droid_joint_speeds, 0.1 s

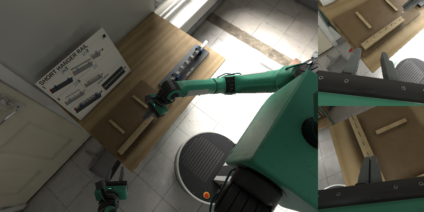R joints 30 4 -50 101 -139 73 -16, 515 159 120, 18 67 -72, 96 -26 0, 1. L joints -21 46 32 122 -93 77 -40, 439 425 198, 49 -54 -68, -74 -67 0, 40. Torso joints 723. Base. Camera 297 324 1006, 22 -27 -94, -77 -63 0

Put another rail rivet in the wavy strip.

[-0.14, 0.44, 0.26, 0.42, 0.23, 0.08, 0.00, 1.00, 0.00, 0.00, 0.01, 0.00, 0.01, 0.00, 0.00, 0.64, -0.002, 0.000, 0.000, 0.00]
